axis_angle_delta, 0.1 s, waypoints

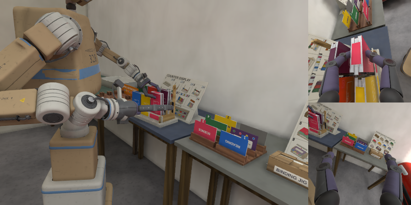R 306 -306 287, 81 55 -20, 58 -74 35, 126, tips 0 -74 146, 0 74 147. L 430 334 176, 67 -46 -58, -73 -53 -43, 27, tips 0 21 145, 0 -22 145. Base. Camera 202 -970 506, 16 95 -28, 99 -15 5

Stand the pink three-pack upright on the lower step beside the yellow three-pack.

right position: 0.0 0.0 0.0; rotation: 0.39 -0.92 -0.02 0.1; index: 0.0 0.0 0.0
left position: -0.1 0.1 -1.0; rotation: 0.90 -0.42 0.10 0.1; gripper: 1.2; thumb: 0.0 -3.3 -1.8; index: 0.0 4.5 -2.8
base: 0.0 -0.1 0.0
